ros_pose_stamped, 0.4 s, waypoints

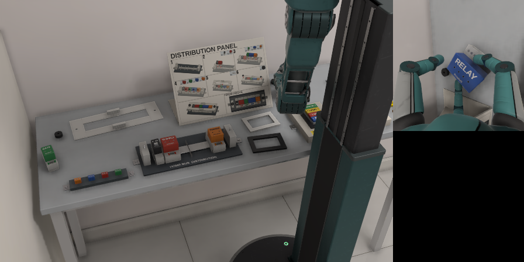R -166 -488 64, -38 -51 -77, 47 61 -64, 67, tips 0 -42 152, 36 21 152, -36 21 152. Base. Camera 640 971 1159, -20 -74 -64, -96 28 -2
pose: {position: {x: -0.1656, y: -0.4885, z: 0.0640}, orientation: {x: -0.300, y: -0.891, z: 0.324, w: 0.106}}
gripper: {position: 0.0668}
thumb: {thumb_x: 0.0000, thumb_y: -0.0416, thumb_z: 0.1523}
index: {index_x: 0.0362, index_y: 0.0209, index_z: 0.1525}
middle: {middle_x: -0.0361, middle_y: 0.0209, middle_z: 0.1523}
base: {forward: 0.0000, left: 0.0000, turn_left: 0.000}

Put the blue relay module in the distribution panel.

pose: {position: {x: -0.1656, y: -0.4884, z: 0.0644}, orientation: {x: -0.300, y: -0.891, z: 0.324, w: 0.106}}
gripper: {position: 0.0491}
thumb: {thumb_x: 0.0000, thumb_y: -0.0335, thumb_z: 0.1519}
index: {index_x: 0.0276, index_y: 0.0161, index_z: 0.1515}
middle: {middle_x: -0.0286, middle_y: 0.0166, middle_z: 0.1514}
